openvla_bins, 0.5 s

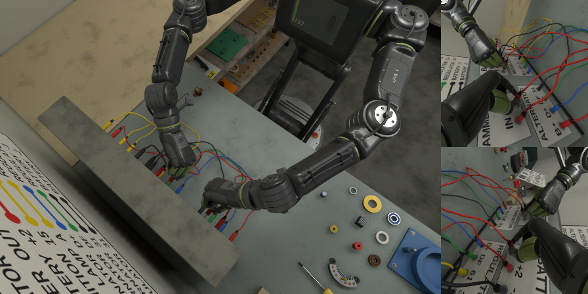R -127 76 746, -36 74 57, 76 58 -27, 1, tips 14 35 124, 16 58 126, 6 44 65, -10 42 58, -21 41 52. L -19 162 707, -34 70 63, 75 61 -28, 0, tips 15 -38 124, 15 -62 125, 6 -44 65, -10 -42 58, -21 -41 53. Base. Camera 922, -5 -37 -93

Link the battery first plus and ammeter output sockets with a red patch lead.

126 130 127 128 128 128 0 129 129 128 129 127 127 128 128 128 128 128 128 128 128 128 126 130 126 130 131 131 0 128 127 128 129 130 128 128 128 128 128 128 127 128 128 128 128 128 128
